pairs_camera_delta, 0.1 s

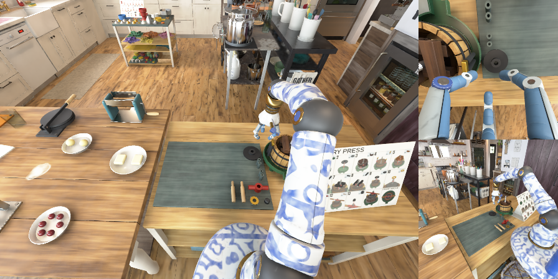R 266 -23 866, 0 68 73, -83 -41 38, 46, tips 0 -31 147, 27 16 147, -27 16 146. Base. Camera 795, 0 -68 -74

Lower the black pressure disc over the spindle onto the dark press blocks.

position x=-24 y=+5 z=+22 rotation rx=+0.0 ry=+7.2 rz=+7.9 grip=+1 thumb thumb_x=+0 thumb_y=+0 thumb_z=+0 index index_x=+0 index_y=+0 index_z=+0 middle middle_x=+0 middle_y=+0 middle_z=+0
